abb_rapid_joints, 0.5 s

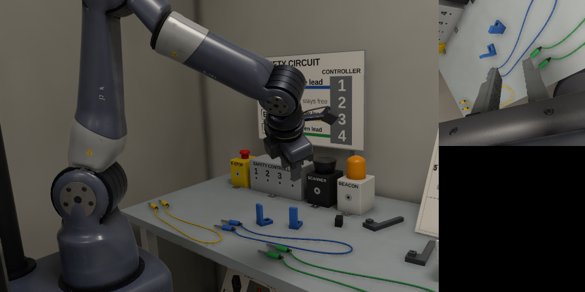R joints 48 18 102 43 61 -45, 417 -197 228, 51 32 -80, -28 -81 -51, 30. Torso joints 540. Base. Camera -250 -692 462, 67 71 -21, 72 -69 -7
MoveAbsJ [47.9,18.1,101.8,43.2,60.7,-44.8], vmax, fine, tool0;
g_MoveTo 29.8;
Set_torso [539.5];
Set_base [0.0,0.0,0.0];

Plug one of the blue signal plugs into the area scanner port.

MoveAbsJ [34.6,25.7,95.8,37.6,64.5,-74.8], vmax, fine, tool0;
